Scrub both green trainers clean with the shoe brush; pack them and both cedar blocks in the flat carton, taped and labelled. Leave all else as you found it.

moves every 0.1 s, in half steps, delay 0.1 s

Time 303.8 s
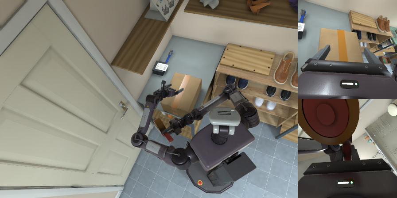C561 R451820334414492450524581446022e579810400 L484819429561556556577475442110e419783318

B501502507
B503504520
B506507535
B508509549
B509511558
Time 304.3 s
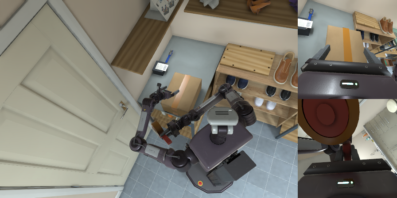C561 R446820328418491443528581448022e571810402 L471819425556556561582475448110e416783311

B510513565
B510514568
B510514568
L505498497 B509512564
B508511558
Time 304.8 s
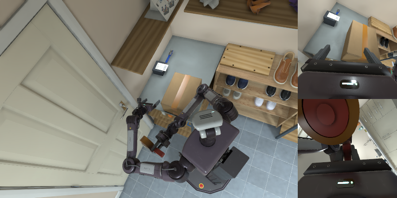C561 R431820302435492424540581457022e534810407 L431819403539556573592475470110e407783280

B507509547
B505506534
B503503519
B502501508
B504501511
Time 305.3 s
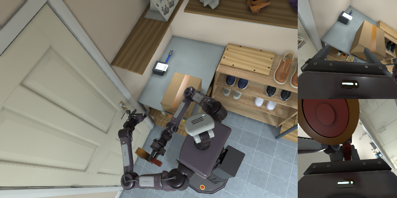C561 R427820288446492416546581463022e511810405 L412819387529556578595475483110e406783259

B509502525
B516503541
B521505553
B523506562
B525506567
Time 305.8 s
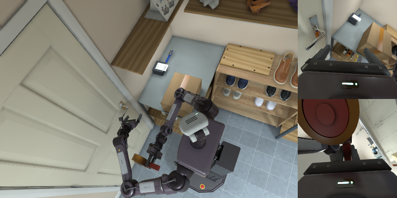C561 R422820277459491409550581469022e492810405 L393820374517556581597475497110e405783248

B526506569
B525506568
B523506563
B520505555
B516503543
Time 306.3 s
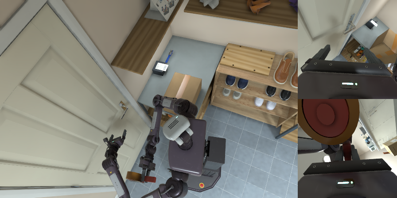C561 R416820255483492402557581483022e451810396 L364820341496556583594475522110e408783222

B511502530
B505501515
hold
hold
hold
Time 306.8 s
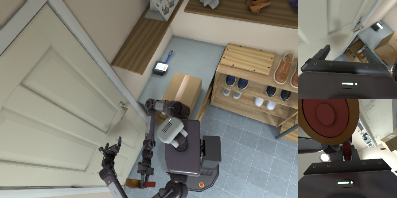C561 R416820248491492401558581488022e437810391 L358819330490556582592475529110e411783212

R500498500
hold
hold
hold
hold
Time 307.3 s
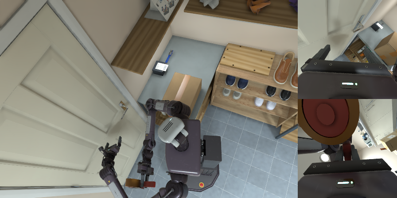C561 R416820248491492401558581488022e437810391 L358820330490556582592475529110e411783213

R504500512503502501500
R501504527504504498500
R499508548508506493500
R499514571513508491500
R500520593516512487500
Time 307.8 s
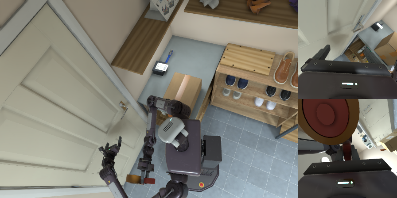C561 R415822256486498401561578490022e439808396 L358820330490556582592475529110e411783213

R498524610518516483500e554454587
R498526619520516482500e563442587
R498528624522516481500e573436581
R498530624522516481500e582434572
R498530624522516481500
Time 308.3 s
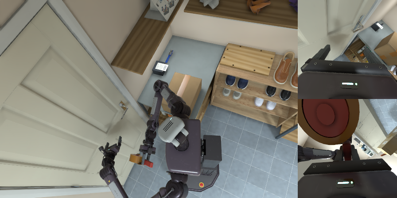C561 R414830288473520406574567493022e456795420 L358819331490556582592475529110e411783213

R498530624524516480500
R498530624525518482500
R498528626523518483500
R498530628524516480500
R499530625523516479500
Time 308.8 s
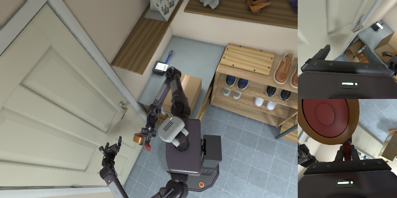C561 R414838323464545418584553492022e482778432 L358819331490556582592475529110e411783213

R498530626524518480500
R498530628525518480500
R501530629525516480500
R501528629524516480500
R499528630524518480500
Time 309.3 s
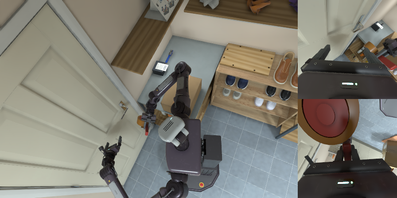C561 R413847359464569437592536488022e500768433 L358820331490556582592475529110e411783213

R501528629525518480500
R501528629525518480500e498510501
R502526631525518480500e489514501
R502524631525518480500
R505526631526518477500
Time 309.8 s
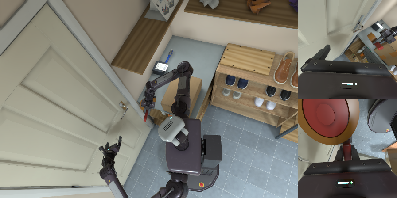C561 R413855395471586459595521478022e504767432 L358819331490556582592475529110e411783213

R506526629526518477500
R503524628525518480500
R506524629525518480500e448520505
R507522630527518479500e440522503
R506522629527516479500e432524500
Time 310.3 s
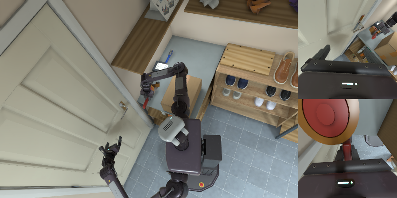C561 R414863431486597483593507464022e495769433 L358820331490556582592475529110e411783213

R504528616524516480500e427524499
R504538596520514482500e423524496
R497548563515508490500
R494554531
R496552509
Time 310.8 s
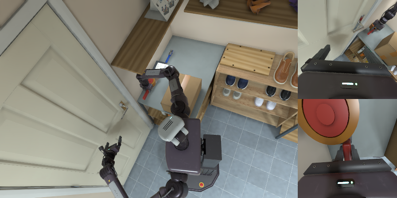C561 R414875456499600498589500455022e479775432 L358820331490556582592475529110e411783213

R499544503504502500500
R500536500
R500530500
R502524499
R504518498
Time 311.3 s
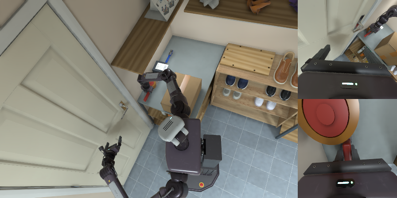C561 R413887457499600499589501454022e473780430 L358820331490556582592475529110e411783213

R504506498
R501498497502500499500
hold
hold
hold
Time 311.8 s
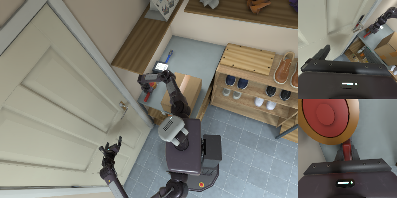C561 R413889457500600500589500454022e472782430 L358820331490556582592475529110e411783213

hold
R501492497
R502492495
hold
R504494498504500498500
R502494499
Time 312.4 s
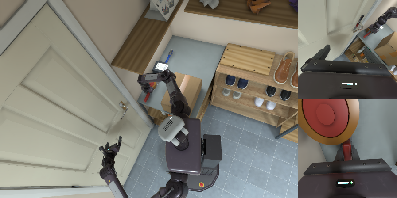C561 R413889456500600499589500454022e472781430 L358820331490556582592475529110e411783213

hold
R504498498502500499533
R504498498
hold
hold
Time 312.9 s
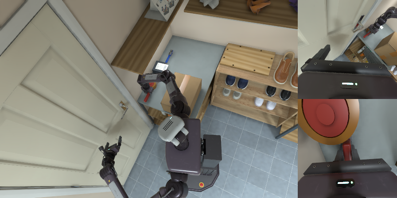C561 R413889456501600499589499454022e471782429 L358820331490556582592475529110e411783213

hold
hold
hold
hold
R503492496
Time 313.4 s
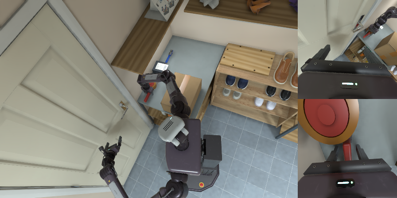C561 R413889457500600500589500454055e471782429 L358820331490556582592475529110e411783213

R503482496
R505464497
R509444495
R511430494
R510428493
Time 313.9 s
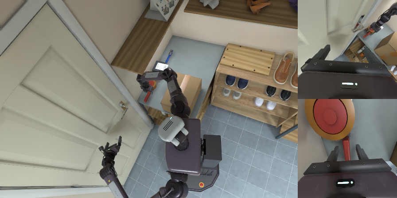C561 R414879456500600500589500454055e475778431 L358820331490556582592475529110e411783213

R508440493
R506458494
R505476497
hold
hold
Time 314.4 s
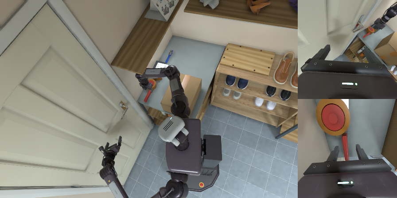C561 R415868456501600500589500454055e481774432 L358820331490556582592475529110e411783213

hold
R498494492500498504500 L504500500
R493490483500496509500 L507500501501500497500
R490484473501492518500 L509500500
R483476464500488525500 L507500501503498496500
R476468452499484532500 L509500504502498495500
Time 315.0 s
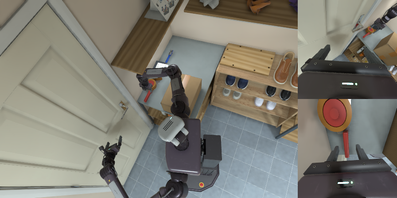C561 R413866453493600500590506457055e486772433 L358820331490556582592473529110e411783213

R469460437499480541500 L512502505502498495500
R461450423501476552500e579476494 L513502507503498494500
R457442412500472559500e582480488 L515504508502498492500
R455436404497470563500e576484484 L518504508501498490500
R454432402498468564500 L517504511503498489500
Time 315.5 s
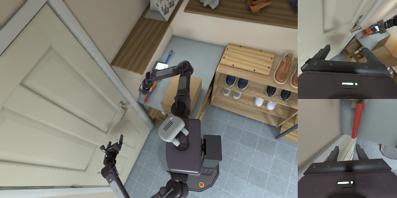C561 R403855434453588495586545476055e506765431 L361821334492555583589467530110e411786214

R455430399499468566500 L518506513503496489500
R457430398499468566500 L518506513502496487500
R457428398500468568500 L521506514504496486500
R459428399500468568500 L523508513506496486500
R464428399500468568500 L524508514503496485500
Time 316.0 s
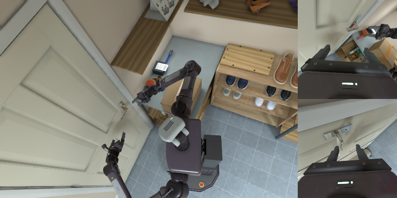C561 R391835407415545473548588497055e515763429 L366823338496553585584456532110e411789216

R466428398500468568500 L523506513502496487500
R468428399501468565500 L519504510503498489500
R470428398501468565500 L515504508503498489500
R473432399500468564500 L515504508503498489500
R477438403499470562500e379554490 L517504507501498490500
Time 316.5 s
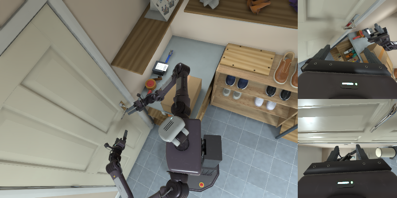C561 R381815379416489446486599502055e495772433 L371825342500551586577445533110e411792217

R482444416500474555500e388546481 L514500506502498492500
R486452428500478546500 L512500505502498495500
R490460444499482537500 L511500503500498496500
R495470457500486530500 L510500501501500497500
R497480470501492520500 L510500501503500496500
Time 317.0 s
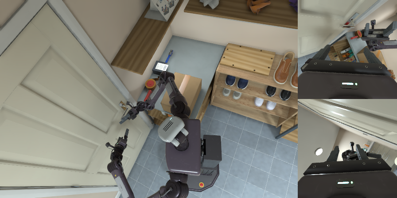C561 R376801358445455430442581493055e469783428 L374826344502550587572439534110e411794218

R497488481501496511500 L507500501
R500492491
hold
R504498498500500500500
hold
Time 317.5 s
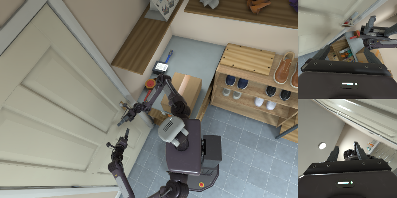C561 R375798354453450427435575491055e464786426 L375826344502549587570437533110e412795218

hold
hold
L503498496
hold
L503498496
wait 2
R501494497e491498496 L503494496e497494504
R503480496e491484496 L503480496e497480504
R503464496e496470497 L502464499e497466504
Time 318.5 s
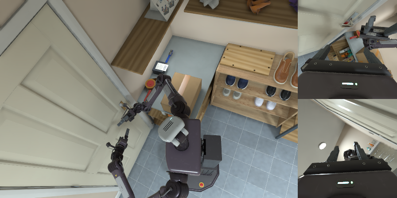C561 R375798354453450427435575491055e463785426 L375825344502549587570437533110e412794218

R504454498e497464499 L504454498e497460504
R504454498e497464499 L504454498e497462504
R503460496e496468497 L503460496e498464505
R503472496e490472494 L503472496e500466504
R503488496e489486492 Le500480504
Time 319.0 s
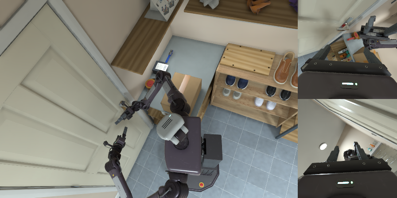C561 R375786354453450427434575491055e464775427 L375814344502549587571437533110e412784218

L501498497
hold
hold
hold
B499500500
B493498498
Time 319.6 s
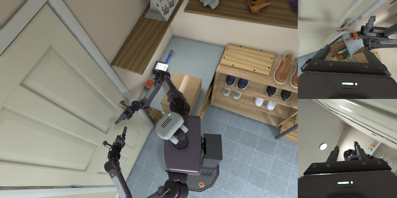C561 R375786354453450427435575491055e463773426 L375813344502549587570437533110e412782218

B482494495
B469490492
B458487489
B450485486
B445484484
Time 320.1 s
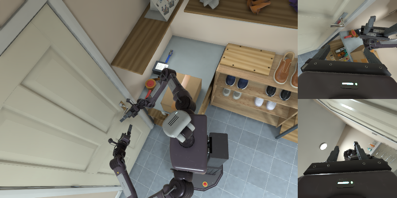C561 R388786359451450428435575492055e480772430 L388813349505549587571437531110e423782222

B442483484
B442482484
B444483485
B448485486
B456487488
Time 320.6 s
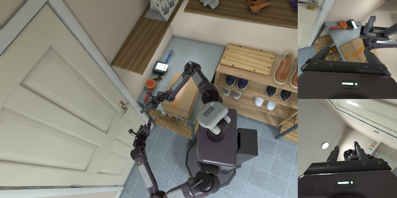C561 R426786371447450431434575496055e520773435 L426813361510549587573437527110e451782232

B465489490
B475492493
B487496496
B497497498
B500493499
